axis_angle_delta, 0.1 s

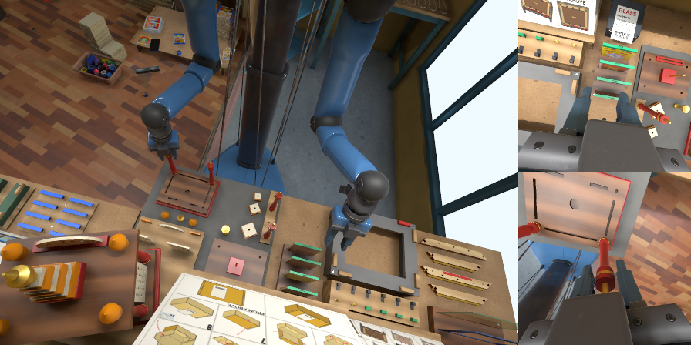R 341 -260 967, 0 -1 -100, 38 -92 1, 34. L 540 338 1092, 42 0 -91, 0 -100 0, 39. Base. Camera 764 65 1822, -47 1 -89, -22 97 13

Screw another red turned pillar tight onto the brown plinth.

right position: 0.0 0.0 0.0; rotation: -0.02 0.01 1.00 21.5
base: 0.0 0.0 0.0
